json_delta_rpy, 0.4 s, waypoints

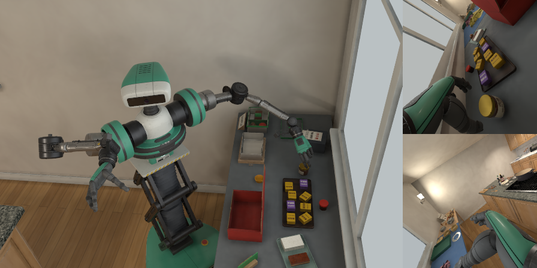R 492 -400 628, 95 3 -31, 5 -100 4, 96, tips 15 -12 123, 21 106 124, 4 106 125, -13 107 122, -28 104 102. L 416 645 92, 32 24 -92, -83 54 -15, 78, tips 15 -1 124, 24 -93 125, 6 -93 125, -10 -40 66, -21 -39 60. Base. Camera 1446 -565 1607, -67 38 -64, 56 82 -10

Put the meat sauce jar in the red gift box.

{"right": {"position": {"x": 1.7, "y": -0.6, "z": -0.9}, "rotation": {"roll": 0.0, "pitch": 0.1, "yaw": 0.0}}, "left": {"position": {"x": -7.3, "y": -4.1, "z": -29.9}, "rotation": {"roll": 1.9, "pitch": -3.4, "yaw": -0.7}, "thumb": {"thumb_x": 0.2, "thumb_y": -0.2, "thumb_z": -0.1}, "middle": {"middle_x": 0.0, "middle_y": -0.2, "middle_z": 0.0}, "ring": {"ring_x": -0.8, "ring_y": 0.0, "ring_z": -0.1}, "little": {"little_x": 0.2, "little_y": 0.0, "little_z": 0.2}}, "base": {"forward": 0.2, "left": -0.1, "turn_left": 0.0}}
